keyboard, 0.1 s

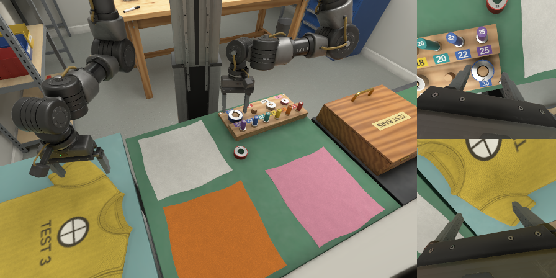R -330 527 325, 0 100 0, -99 0 -12, 110. L 110 548 610, 0 97 -26, -100 0 -2, 67. Base. Camera 1406, 2 76 65, 100 -2 0

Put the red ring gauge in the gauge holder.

L> a12 s8 x3
